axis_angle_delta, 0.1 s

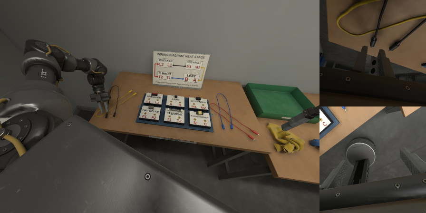R 436 -303 339, 0 0 -100, 0 -100 0, 110. L 310 565 49, -45 -35 -82, 60 -80 0, 23. Base. Head 28 53. Camera 116 35 641, 54 29 -79, 47 -88 0

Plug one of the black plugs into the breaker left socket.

right position: 0.0 0.0 0.0
left position: -0.9 -0.6 -2.2; rotation: -0.01 0.02 1.00 0.5; gripper: 2.1
base: 0.0 0.0 0.0
head: -0.1 0.0
